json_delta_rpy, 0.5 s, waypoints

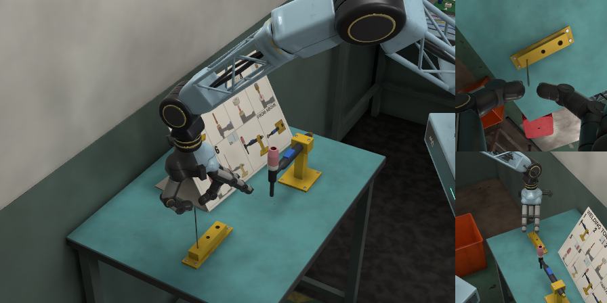R 724 35 161, -6 -4 -100, -87 -49 7, 15, tips 0 -20 158, 30 122 159, 0 18 160, -30 125 157. Camera 631 1297 1196, 1 -82 -57, -100 -1 0

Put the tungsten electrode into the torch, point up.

{"arm": {"position": {"x": 0.0, "y": -0.1, "z": -14.0}, "rotation": {"roll": 0.0, "pitch": -0.1, "yaw": 0.0}, "grip": 0.09, "thumb": {"thumb_x": 0.0, "thumb_y": 0.6, "thumb_z": 0.0}, "index": {"index_x": 0.0, "index_y": 3.2, "index_z": -2.3}, "middle": {"middle_x": 0.0, "middle_y": 0.6, "middle_z": 0.0}, "ring": {"ring_x": 0.0, "ring_y": 0.4, "ring_z": -0.5}}}
